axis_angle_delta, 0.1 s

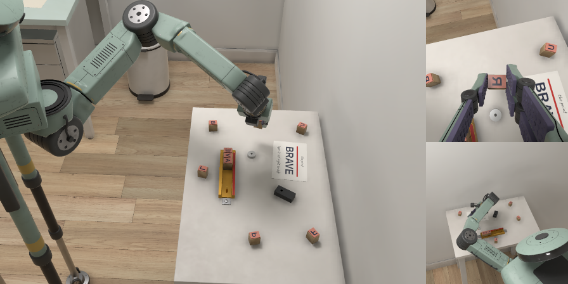R 778 -41 109, 35 45 -82, 80 -60 1, 25. Base. Camera 313 -937 1052, 24 65 -72, 94 -34 0

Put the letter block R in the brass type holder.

position: -5.3 -3.8 0.0; rotation: 0.00 0.08 1.00 6.6; gripper: 2.2
base: 0.0 0.0 0.0
